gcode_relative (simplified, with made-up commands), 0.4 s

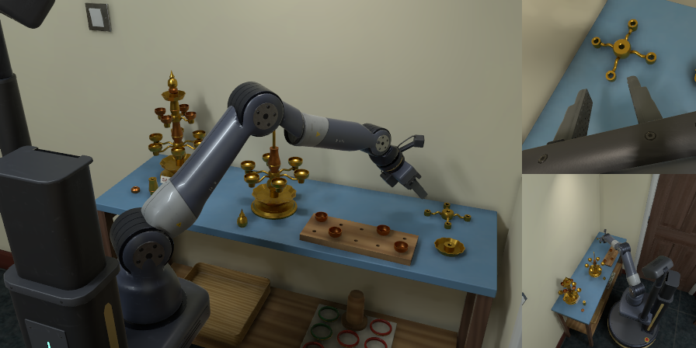R 582 -507 93, 44 -50 -75, -75 -66 0, 44. Base. Camera -704 -574 774, 83 33 -46, 36 -93 -1

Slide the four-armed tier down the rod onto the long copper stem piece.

G91 G1 X24.1 Y-56.0 Z-29.2 A0.1 B0.4 C-8.2 S43.7
